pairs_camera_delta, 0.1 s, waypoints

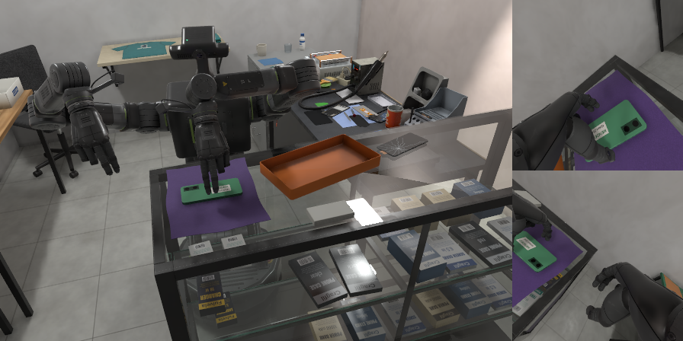R -352 -16 931, 14 82 56, 41 47 -78, 36, tips 15 21 124, 24 72 125, 7 73 125, -10 40 66, -22 39 60. L -120 19 981, 5 84 54, -22 -52 83, 85, tips 15 3 125, 24 -97 125, 6 -97 125, -10 -40 66, -21 -39 60. Base. Camera 586, -5 -84 -54

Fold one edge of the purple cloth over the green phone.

R: position x=+24 y=+17 z=-8 grip=-1 thumb thumb_x=+0 thumb_y=+0 thumb_z=+0 index index_x=+0 index_y=+0 index_z=+0 middle middle_x=+0 middle_y=-1 middle_z=+0 ring ring_x=+1 ring_y=+0 ring_z=+0 little little_x=+0 little_y=+1 little_z=+0 | L: position x=+15 y=+9 z=-12 grip=-16 thumb thumb_x=+0 thumb_y=-9 thumb_z=+0 index index_x=+0 index_y=+10 index_z=+0 middle middle_x=+0 middle_y=+10 middle_z=+0 ring ring_x=+0 ring_y=-1 ring_z=-1 little little_x=+1 little_y=+0 little_z=+0 | base forward=+0 left=+0 turn_left=+0.0
